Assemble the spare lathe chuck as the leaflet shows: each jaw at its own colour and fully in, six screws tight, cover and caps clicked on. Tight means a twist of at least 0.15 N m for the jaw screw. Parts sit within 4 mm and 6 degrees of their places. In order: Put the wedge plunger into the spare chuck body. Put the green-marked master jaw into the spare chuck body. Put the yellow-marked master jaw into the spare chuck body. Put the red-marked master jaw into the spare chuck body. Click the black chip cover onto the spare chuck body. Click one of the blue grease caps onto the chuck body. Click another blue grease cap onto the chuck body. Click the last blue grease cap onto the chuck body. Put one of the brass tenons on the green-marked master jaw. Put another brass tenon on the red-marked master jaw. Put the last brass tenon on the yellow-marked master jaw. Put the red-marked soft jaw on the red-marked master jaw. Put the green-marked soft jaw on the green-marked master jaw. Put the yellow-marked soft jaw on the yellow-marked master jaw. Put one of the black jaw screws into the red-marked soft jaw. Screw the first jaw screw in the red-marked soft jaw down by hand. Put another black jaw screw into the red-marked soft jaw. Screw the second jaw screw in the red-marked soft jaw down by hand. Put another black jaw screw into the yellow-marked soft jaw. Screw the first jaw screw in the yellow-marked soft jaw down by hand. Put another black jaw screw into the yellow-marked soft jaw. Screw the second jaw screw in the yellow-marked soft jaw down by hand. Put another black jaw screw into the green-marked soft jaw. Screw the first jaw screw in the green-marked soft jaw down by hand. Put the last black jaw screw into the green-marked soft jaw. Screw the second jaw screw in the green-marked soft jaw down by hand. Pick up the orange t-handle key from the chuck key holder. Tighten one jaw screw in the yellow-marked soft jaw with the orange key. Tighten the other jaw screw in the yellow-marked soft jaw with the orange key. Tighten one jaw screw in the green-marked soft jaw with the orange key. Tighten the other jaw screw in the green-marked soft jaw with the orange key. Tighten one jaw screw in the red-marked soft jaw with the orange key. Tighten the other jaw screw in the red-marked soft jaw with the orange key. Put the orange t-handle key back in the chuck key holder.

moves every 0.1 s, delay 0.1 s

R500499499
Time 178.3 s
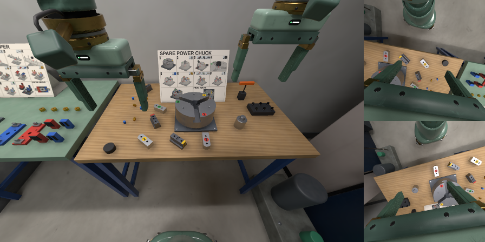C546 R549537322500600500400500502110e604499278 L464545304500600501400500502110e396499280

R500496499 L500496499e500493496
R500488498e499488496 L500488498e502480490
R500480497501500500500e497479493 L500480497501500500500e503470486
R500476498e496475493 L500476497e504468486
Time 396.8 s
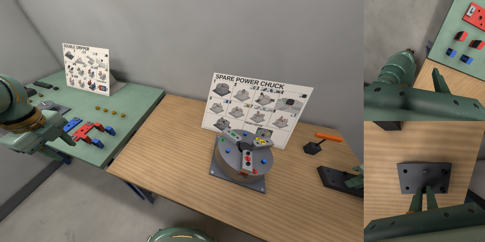C546 R660624284500600500599500486012e638535225 L407588301500600500519500598042e362538244

R495456501500496500500
R489452504500490501500
R477463509500480501500
R466478513499470501500
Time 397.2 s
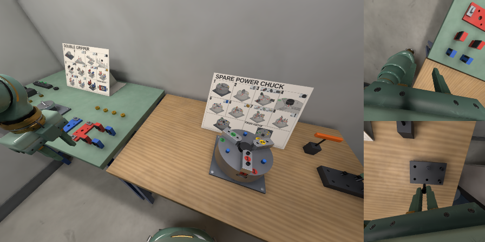C546 R656606286501600501600499497012e637528220 L407588301500600500519500598042e362538244

R460487515499465500500e501505504
R459491515500464501500
R459492515500464501500
R459493514500464501500
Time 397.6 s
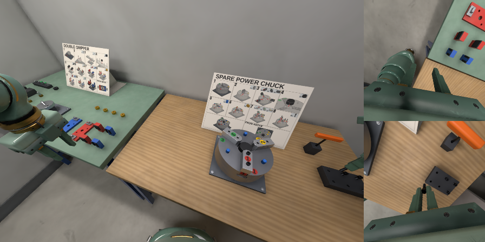C546 R639600292500600500588499547012e637528221 L407588301500600500519500598042e362538244

R459493515500465501500
R459493515500465501500
R460493515500465500500
R460493514500465500500
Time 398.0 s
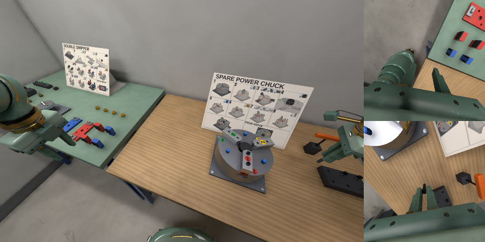C546 R622597299500600500551500586012e638534227 L407588301500600500519500598042e362538244

R460492514500465501500
R460492515500464501500
R459493515500464500500
R459493515500464500500
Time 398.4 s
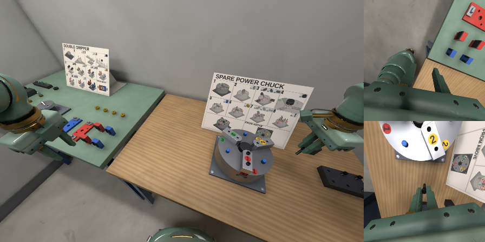C546 R604593305499600500500500600012e637545239 L407588301500600500519500598042e362538244

R460492515500464500500
R460492515500465500500
R460493515500465500500
R462494514500467500500
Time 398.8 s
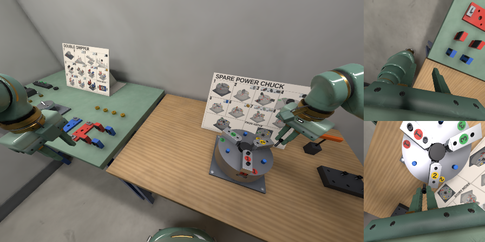C546 R586590312500600500448500585012e632553256 L407588301500600500519500598042e362538244

R471498510500475500500
R482503506500483501500
R492503503500492501500
hold
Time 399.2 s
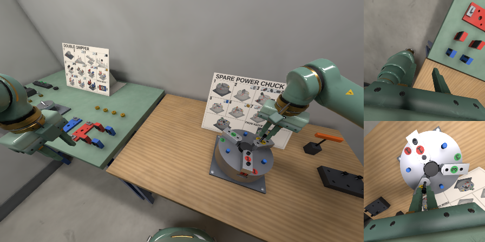C546 R576590316500600500423500563012e626553267 L407588301500600500519500598042e362538244

R500500499
hold
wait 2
R500501500
R500502500500500499500
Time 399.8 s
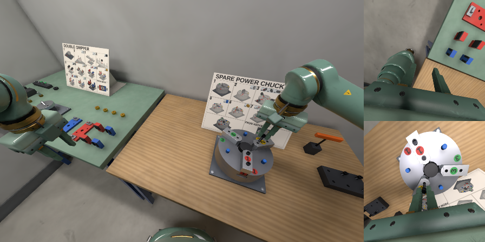C546 R575590316500600500422500563012e626554268 L407588301500600500519500598042e362538244

R500503500e501496500
R500503500e501495500
R500503500e501498499
R500504499
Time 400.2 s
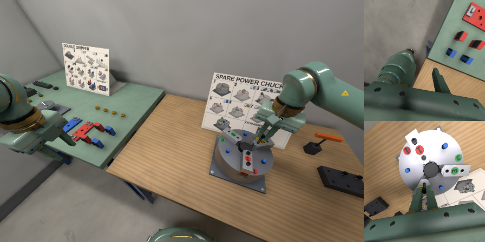C546 R575592317501600500422501563012e626552268 L407588301500600500519500598042e362538244

R500505499
R500505500
R500504500
R500504499
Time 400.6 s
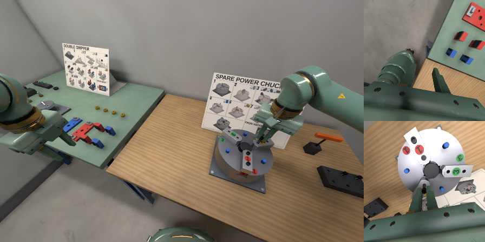C546 R575594317501600500422501563012e626553267 L407588301500600500519500598042e362538244

R500505499
R500505500
R500505500
R500504500
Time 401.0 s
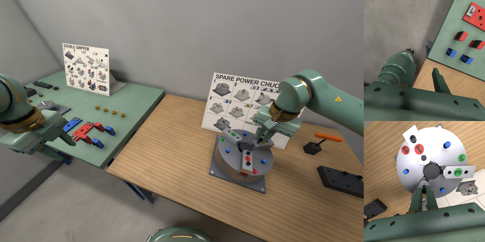C546 R575596317501600499422501563012e626554267 L407588301500600500519500598042e362538244

R500504499
R500505499
R500505500
R500504500
